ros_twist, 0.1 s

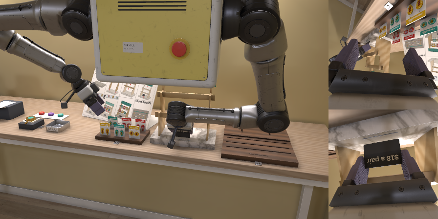R 344 -6 62, 76 0 -65, 0 100 0, 69. L 266 325 156, 26 -51 -82, 89 45 0, 94. Base. Camera -703 -172 508, 92 21 -32, 23 -97 0

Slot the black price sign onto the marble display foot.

right_twist: {linear: {x: 0.004, y: 0.004, z: -0.004}, angular: {x: 0.00, y: 0.00, z: 0.00}}
right_gripper: {position: 0.059}
left_twist: {linear: {x: 0.000, y: 0.000, z: 0.000}, angular: {x: 0.00, y: 0.00, z: 0.00}}
left_gripper: {position: 0.094}
cmd_vel: {linear: {x: 0.000, y: 0.000}, angular: {z: 0.00}}
